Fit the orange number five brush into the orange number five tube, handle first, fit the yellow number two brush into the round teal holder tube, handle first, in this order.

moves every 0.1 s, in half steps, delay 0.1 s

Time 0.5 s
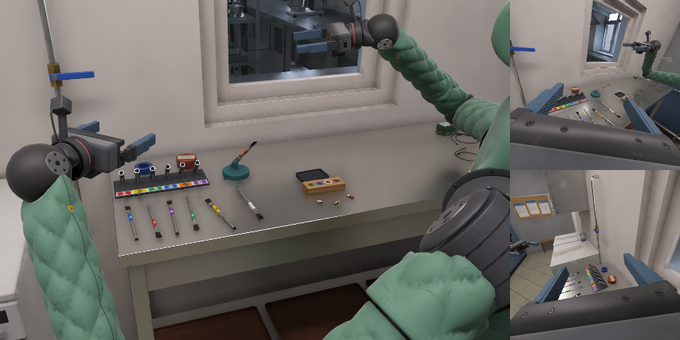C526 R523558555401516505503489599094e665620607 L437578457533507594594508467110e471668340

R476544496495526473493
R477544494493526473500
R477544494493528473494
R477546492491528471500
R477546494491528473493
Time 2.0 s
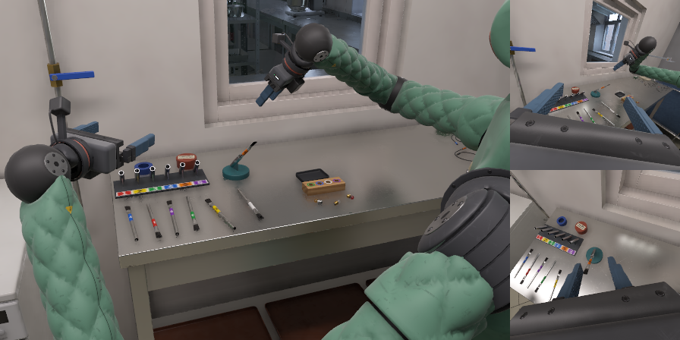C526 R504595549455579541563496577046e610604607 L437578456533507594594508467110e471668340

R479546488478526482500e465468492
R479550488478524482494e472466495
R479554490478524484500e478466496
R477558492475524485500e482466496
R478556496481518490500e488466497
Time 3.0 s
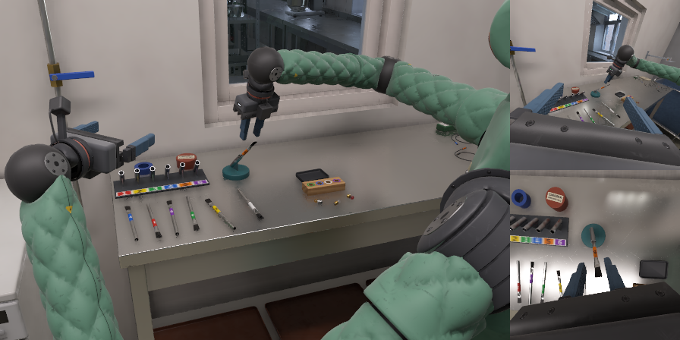C526 R495617546482595527582500558033e604589606 L437578456533507594594508467110e471668340

hold
hold
hold
R506494501
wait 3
R499516506500500500497
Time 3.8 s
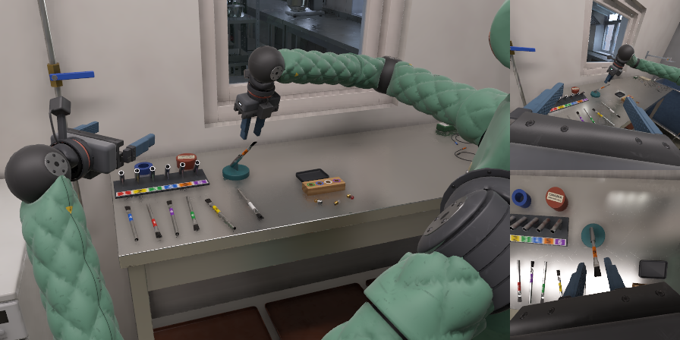C526 R495616547481595527582500558033e604589606 L437578456533507594594508467110e471668340

R495536512
R490556519
R488562521
R490556519
R495540512
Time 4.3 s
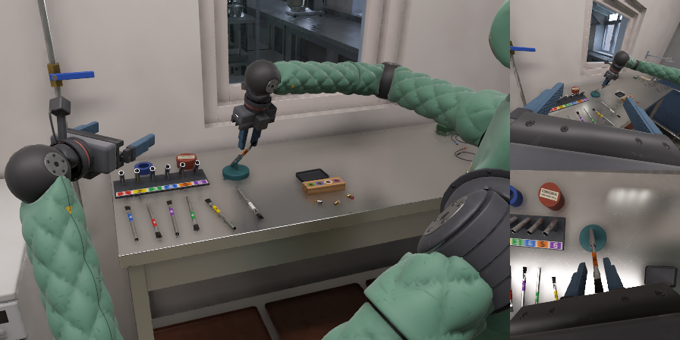C526 R493628550482595527582500558030e605596606 L437578456533507594594508467110e471668340

R499522506500500502497
R500510504
hold
hold
R502498500500500500473
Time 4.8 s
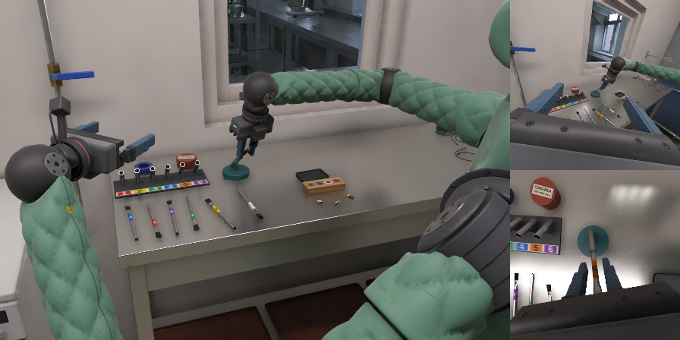C526 R492633552481595527582500558027e606598606 L437578456533507594594508467110e471668340

hold
hold
hold
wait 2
R511482487
R521466474
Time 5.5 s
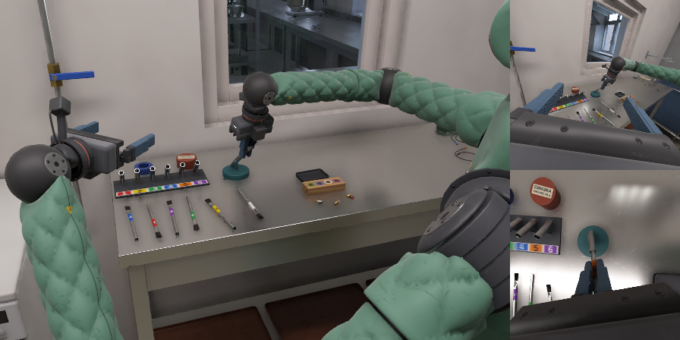C526 R492633552481595527582500557008e606597606 L437578456533507594594508467110e471668340

R528452463
R532446459e488468497
R533444455e490442499 Le499502508
R525444454502502500500e484436496
R490458457506508505500e453450483
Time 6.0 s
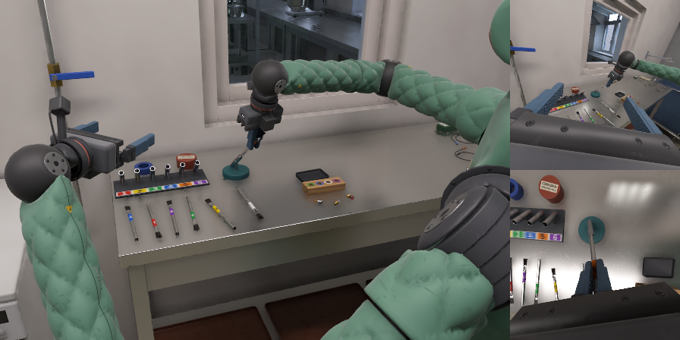C526 R499621541481594527582500557008e604586606 L437578456533507594594508467110e471668340

R450470459509514507500e421438468
R417492467513516507500e404450460
R400502474517518510500e397450451 L502498500
R396510479517520510500e393454443
R398506479517520510500e396462439
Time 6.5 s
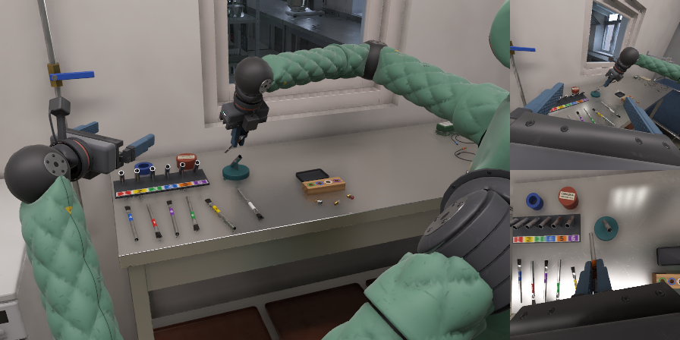C526 R479618532480589541590499544008e582571596 L437578456533507594594508467110e471668340

R398508479517518510500e396480435
R402514480517518508500e397466425
R421526488513514507500e420474437
R444536496510510505500 L504496500
R474542503
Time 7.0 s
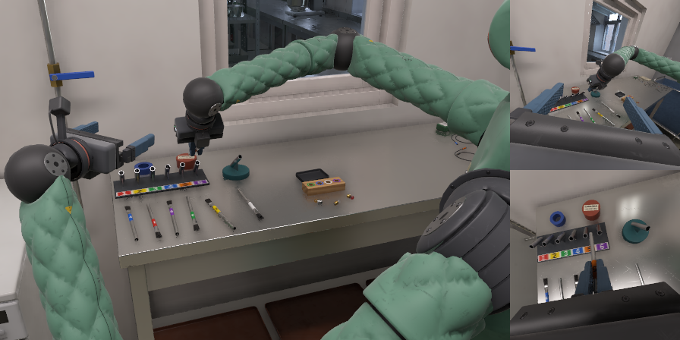C526 R457622528482582554595500532008e561565581 L437578456533507594594508467110e471668340

R491534505502502502500
R502518504
hold
hold
hold
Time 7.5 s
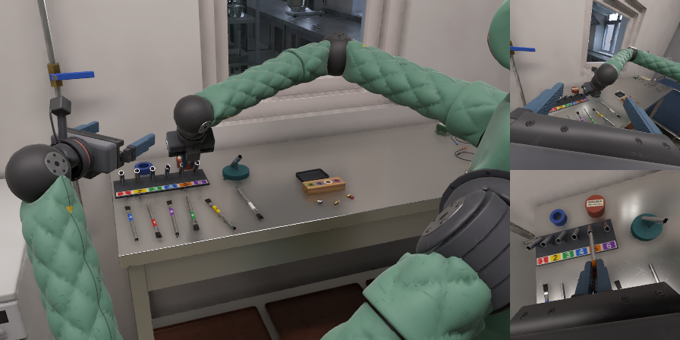C526 R455629529482581556595500530008e560567580 L437578456533507594594508467110e471668340

R500500502
R499502506
R499504506
R501502506
R502502504
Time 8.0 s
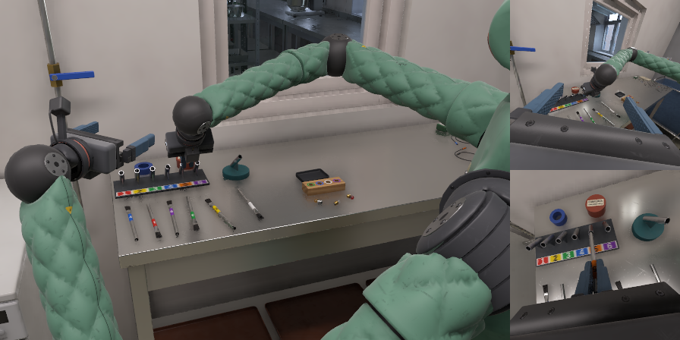C526 R454630530482581556595500530008e560568580 L437578456533507594594508467110e471668340

R502502504498498500500
R499494506486498497500
R499482510475500491500
R498476516469500491500
R498480518469500491500
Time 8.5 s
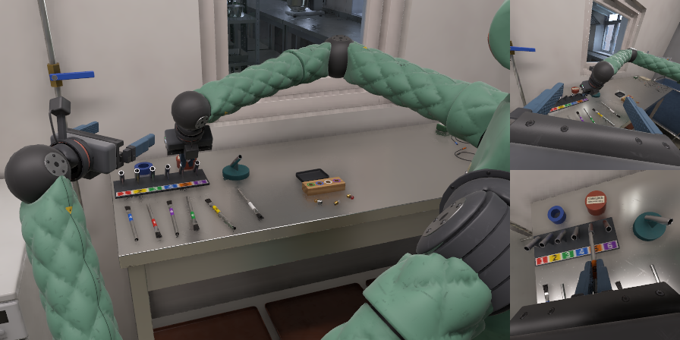C526 R453628532486589544595500530008e563570583 L437578456533507594594508467110e471668340

R498486518473500493500
R496492518479500494500
R496502520488500497500
R496514522
R495524526
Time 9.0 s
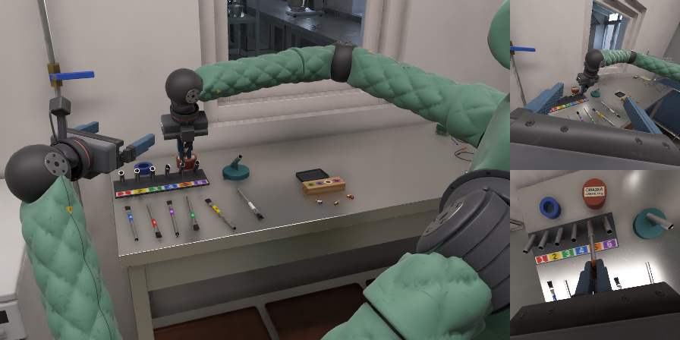C526 R452627536491595529595500530008e566574586 L437578456533507594594508467110e471668340

R495526528
R495524528
R496520524
R496514516
R499506510
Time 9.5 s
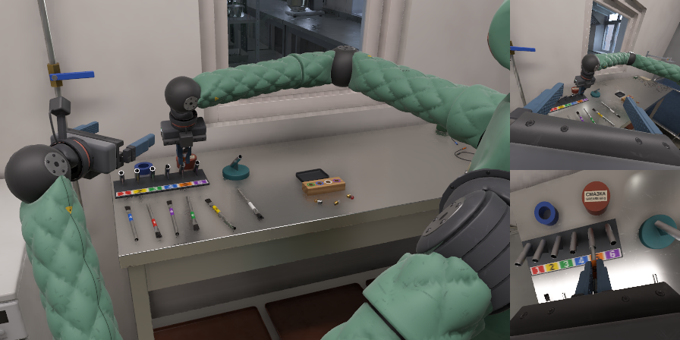C526 R450634542491595529595500531008e566578587 L437578456533507594594508467110e471668340

R502502504
hold
hold
hold
R504496500500500500524
hold
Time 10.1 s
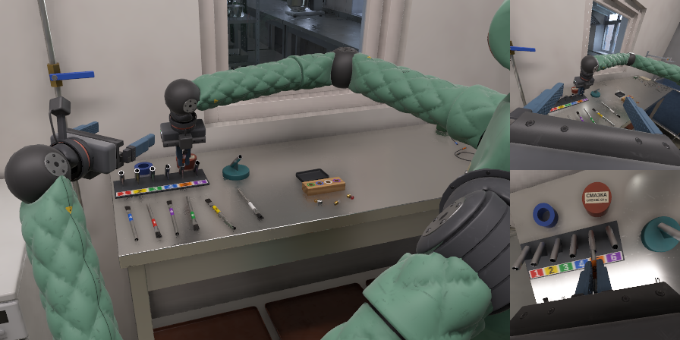C526 R450635543491595529595500531013e567578587 L437578456533507594594508467110e471668340

hold
hold
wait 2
R502486496
R505466490e489486491
R508440483500498500500e489472489
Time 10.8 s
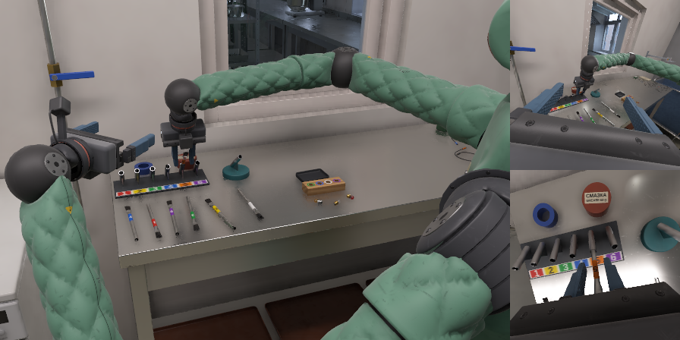C526 R450634543491595529595500531032e566576587 L437578456533507594594508467110e471668340

R513416473500496500500
R518414462500482500500
R525432452500458500500
R531462451500438500500
R533482451500430500500
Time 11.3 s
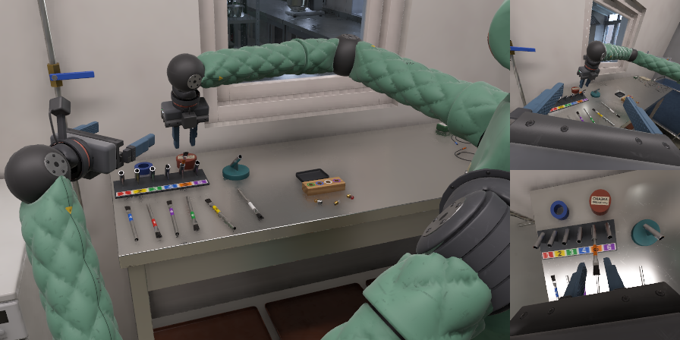C526 R454616534485595527587500549032e570568588 L437578456533507594594508467110e471668340

R531496453500430500500
R529500453498430500500
R531500453498430502500e522516516
R531500453498432502500e519518514
R533500453500432502500
